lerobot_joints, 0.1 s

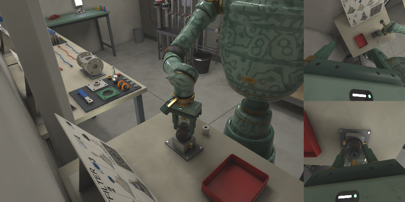R joints 54 12 -55 81 93 -130 -91, 487 -72 94, 0 0 -100, 16 -99 0, 53. L joints 149 -23 124 65 24 117 -116, 535 234 581, 32 -20 -93, -72 -69 -10, 110. Torso joints 414. Base. Camera 942 282 612, -55 -62 -56, -71 70 -8
{"right_j1.pos": 53.6, "right_j2.pos": 11.7, "right_j3.pos": -54.8, "right_j4.pos": 81.1, "right_j5.pos": 92.7, "right_j6.pos": -129.5, "right_j7.pos": -91.1, "right_grip.pos": 48, "left_j1.pos": 149.0, "left_j2.pos": -22.8, "left_j3.pos": 124.3, "left_j4.pos": 65.2, "left_j5.pos": 23.5, "left_j6.pos": 116.7, "left_j7.pos": -116.1, "left_grip.pos": 100, "t1.pos": 413.6, "forward.pos": 0.0, "left.pos": 0.0, "turn_left.pos": 0.0}

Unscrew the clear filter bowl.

{"right_j1.pos": 53.6, "right_j2.pos": 11.7, "right_j3.pos": -55.3, "right_j4.pos": 81.4, "right_j5.pos": 93.1, "right_j6.pos": -130.4, "right_j7.pos": -120.5, "right_grip.pos": 40, "left_j1.pos": 149.2, "left_j2.pos": -22.9, "left_j3.pos": 124.3, "left_j4.pos": 65.5, "left_j5.pos": 23.5, "left_j6.pos": 116.7, "left_j7.pos": -116.2, "left_grip.pos": 100, "t1.pos": 413.6, "forward.pos": 0.0, "left.pos": 0.0, "turn_left.pos": 0.0}
